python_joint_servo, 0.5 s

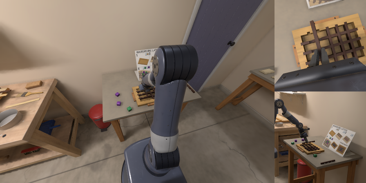R joints 10 28 104 -8 23 -3, 520 -97 73, 41 -13 -90, -3 -99 13, 11. Torso joints 468. Base. Camera 17 130 653, 65 -20 -73, -29 -96 0
arm.servo_j([0.181, 0.483, 1.811, -0.142, 0.410, -0.059])
arm.gripper.move(0.011)
torso.move(0.468)
base.move(0.000, 0.000, 0.000)

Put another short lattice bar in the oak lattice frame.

arm.servo_j([0.221, 0.506, 1.846, -0.139, 0.350, -0.100])
arm.gripper.move(0.000)
